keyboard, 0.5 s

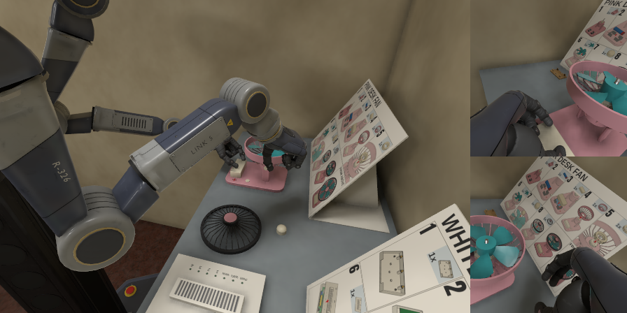R 97 341 493, -8 98 19, 94 1 33, 31, tips 15 25 123, 23 72 125, 6 70 124, -10 40 65, -21 39 59. L -4 444 671, 62 70 -36, -52 2 -85, 19, tips 19 -23 124, 17 -71 125, 6 -44 73, -9 -40 64, -21 -40 58. Base. Camera 490, -2 54 84, 100 3 0

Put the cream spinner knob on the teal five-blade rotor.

R> d2 f48 s48 k7 q18 l4 z6 thumb 0 -4 1 index 0 1 1 middle 0 2 1 ring 0 1 1 little 0 -1 1 L> z4
